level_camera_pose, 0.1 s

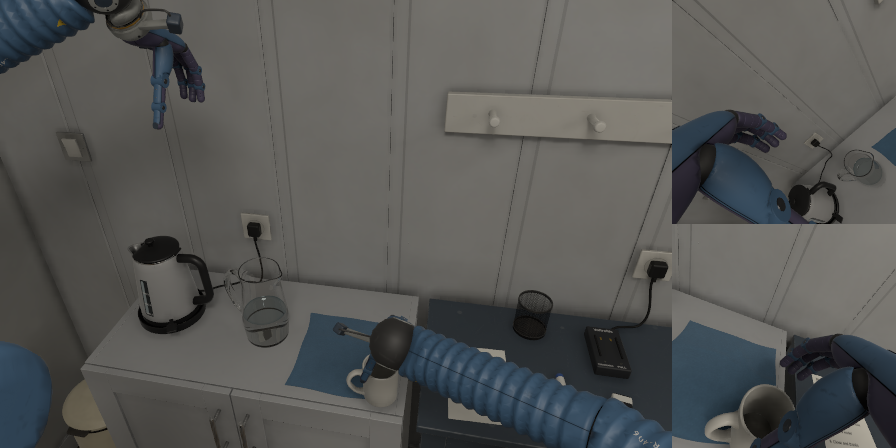R 60 815 743, -25 94 24, 49 -9 87, 108, tips 15 -19 142, 23 104 142, 6 104 142, -10 103 137. L -280 287 826, 0 100 0, -22 0 -98, 116, tips 15 27 139, 23 -111 142, 6 -111 142, -10 -112 137. Camera 949, -2 54 84, 100 3 0
R515704436475594524549491587108t500500500i500500500m500500500r500500500 L430572457500600500478500402116t500500500i500500500m500500500r500500500

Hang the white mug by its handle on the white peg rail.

R515711436474593524548491587106t500501500i500498500r500499500
